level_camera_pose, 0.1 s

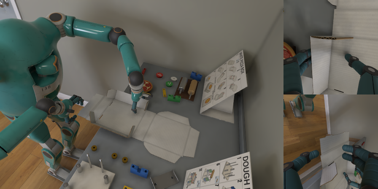R -285 743 657, 27 74 62, 28 -67 68, 55, tips 0 -37 134, 12 35 135, -12 35 135. L 31 769 738, 9 97 21, -35 23 -91, 77, tips 0 45 145, 12 -48 147, -12 -48 146. Base. Camera 798, 4 68 73, 100 -7 0
R429686414527574562528433568055t500500500i500500500m500500500 L508692434509597521465523409077t500500500i500500500m500500500 B500500500

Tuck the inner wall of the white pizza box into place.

R429696417527574562528433569055t500499501 L508694435510597523466525409086t500509501m500501500
